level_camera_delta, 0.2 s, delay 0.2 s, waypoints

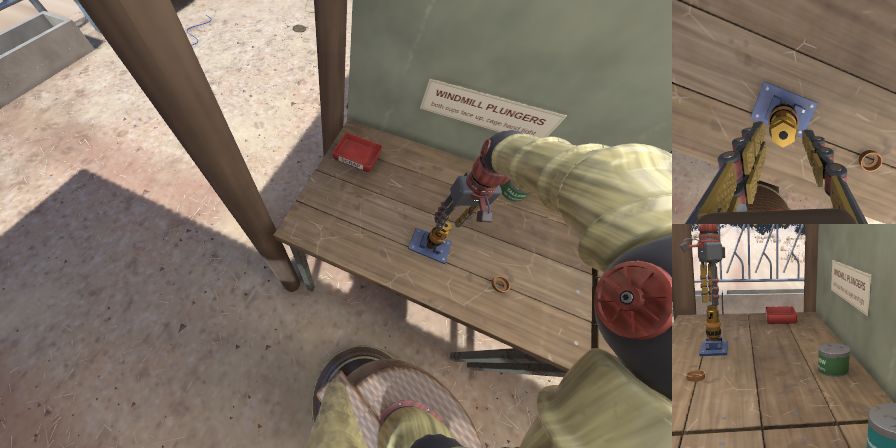R 327 654 354, 0 100 0, 100 0 -2, 45. Base. Camera 1715, 0 88 47, 100 0 0

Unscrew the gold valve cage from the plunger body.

R499505500500500500500 B500500500
